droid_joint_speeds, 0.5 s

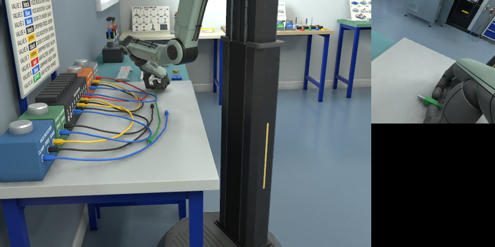R joints 74 12 82 -35 -105 131, 79 -468 850, -5 -26 -96, -91 42 -7, 5, tips 22 39 129, 24 73 130, 8 53 90, -13 48 80. Torso joints 768. Base. Camera 783 1239 1357, -42 -84 -35, -89 45 -1

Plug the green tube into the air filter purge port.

[0.00, 0.00, 0.00, 0.00, 0.00, 0.00, 1.00, 0.000, 0.000, -0.002, 0.000, -0.007, -0.001, 0.000, 0.000, 0.000, 0.000, 0.000, 0.000, 0.000, 0.000, 0.000, 0.000]
